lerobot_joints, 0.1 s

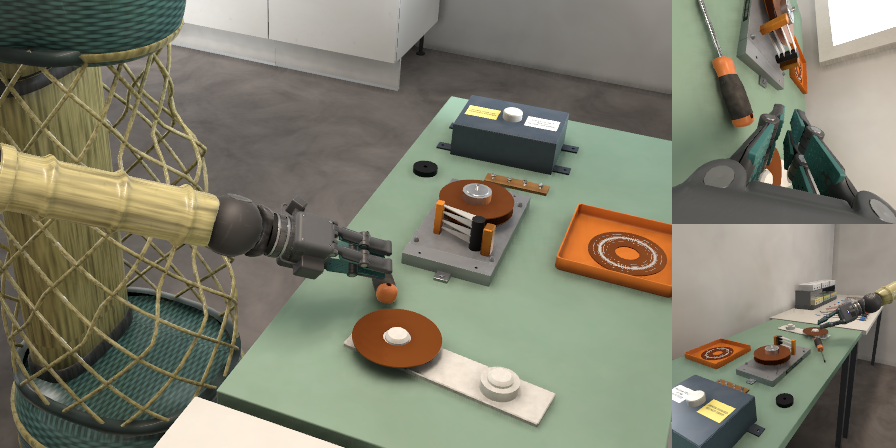R joints 40 71 105 111 -43 8 50, 714 -296 913, 75 55 -37, 56 -23 80, 12. Torso joints 810. Camera 1088 -1362 1701, -32 78 -54, 92 40 3
{"j1.pos": 40.0, "j2.pos": 70.9, "j3.pos": 105.1, "j4.pos": 111.4, "j5.pos": -43.4, "j6.pos": 7.9, "j7.pos": 49.5, "grip.pos": 10, "t1.pos": 809.7}

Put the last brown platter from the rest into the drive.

{"j1.pos": 36.8, "j2.pos": 70.3, "j3.pos": 103.5, "j4.pos": 114.4, "j5.pos": -41.7, "j6.pos": 26.5, "j7.pos": 46.0, "grip.pos": 10, "t1.pos": 809.7}
